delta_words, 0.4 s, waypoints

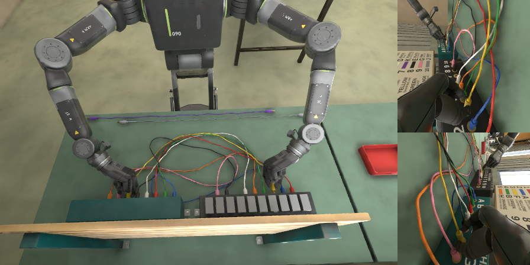R -281 748 174, 5 69 -72, 100 -1 5, 10, tips 16 30 124, 15 64 126, 6 45 65, -10 42 58, -22 41 52. L 249 742 204, -1 69 -72, 100 2 0, 1, tips 15 -36 124, 16 -59 125, 7 -45 63, -10 -43 56, -22 -42 51. Base. Camera 809, -3 87 50, 100 3 0

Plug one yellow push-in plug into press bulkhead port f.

R left 2 down 2 away 25 close 8t498505500i500494500m500498510r500498508l501498507 L right 0 close 1t501491497i501510497m500500500r499501500l500500500 B500500500
